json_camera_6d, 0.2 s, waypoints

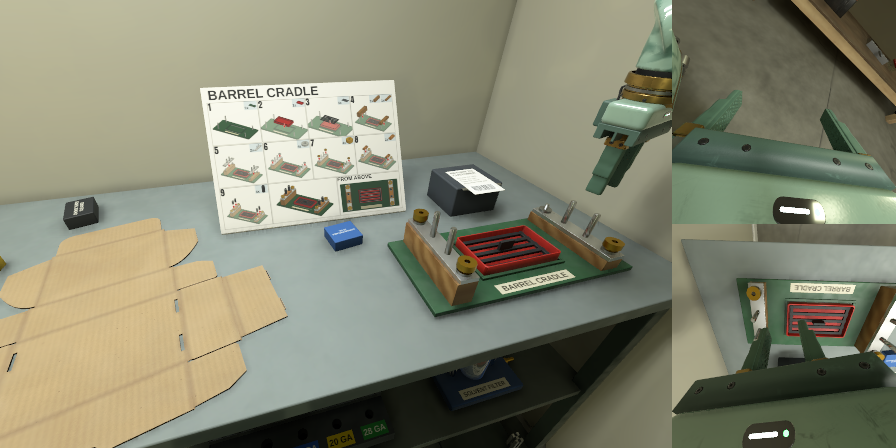R 416 -66 472, 1 82 57, -87 29 -41, 38. L -285 941 137, 29 88 -38, -82 2 -57, 110. Base. Head -14 34. Camera 1237, 0 -83 -56
{"right": {"position": [0.416, -0.066, 0.472], "rotation": [0.500, 0.490, -0.714, -0.866, 0.292, -0.406], "gripper": 0.038}, "left": {"position": [-0.285, 0.941, 0.137], "rotation": [0.497, -0.478, -0.724, -0.818, 0.018, -0.574], "gripper": 0.110}, "base": [0.000, 0.000, 0.000], "head": [-0.248, 0.599]}

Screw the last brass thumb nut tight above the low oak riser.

{"right": {"position": [0.360, -0.070, 0.477], "rotation": [0.766, 0.358, -0.533, -0.642, 0.437, -0.629], "gripper": 0.038}, "left": {"position": [-0.285, 0.941, 0.136], "rotation": [0.499, -0.475, -0.725, -0.818, 0.018, -0.575], "gripper": 0.110}, "base": [-0.001, 0.000, 0.000], "head": [-0.248, 0.599]}
